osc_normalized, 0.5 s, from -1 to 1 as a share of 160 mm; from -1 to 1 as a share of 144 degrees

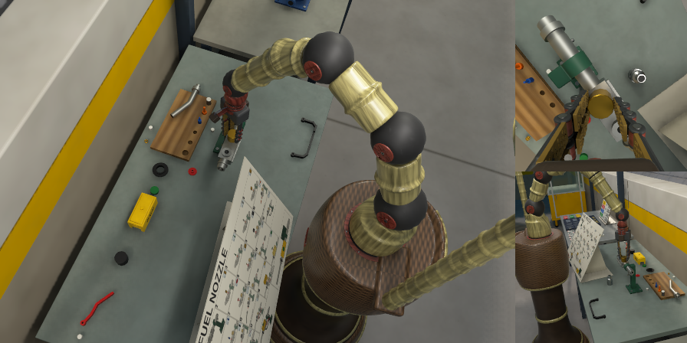R 525 -291 215, -1 0 -100, -80 59 1, 37. Base. Camera 374 526 1556, 2 -46 -89, -97 -23 9

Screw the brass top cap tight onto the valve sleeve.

[0.000, -0.001, -0.001, -0.001, 0.003, -0.360, 0.59, 0.000, 0.000, 0.000]
